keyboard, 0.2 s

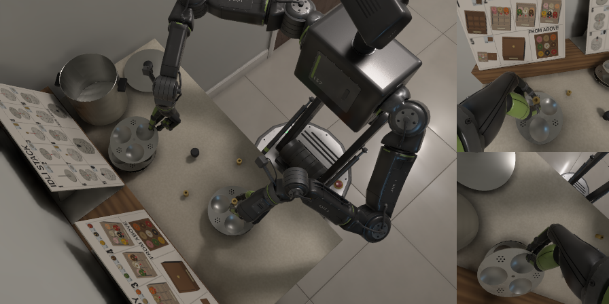R -216 1254 593, -58 71 -40, 57 70 42, 0, tips 15 36 123, 24 46 124, 4 47 123, -10 41 56, -22 42 51. L 50 1187 316, -38 87 32, 63 -1 78, 5, tips 16 -31 124, 16 -58 125, 7 -45 63, -10 -42 56, -22 -42 51. Base. Camera 1349, 2 93 37, 100 -2 0

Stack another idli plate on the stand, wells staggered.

R> ring -1 3 -1 L> a1 f5 s1 x5
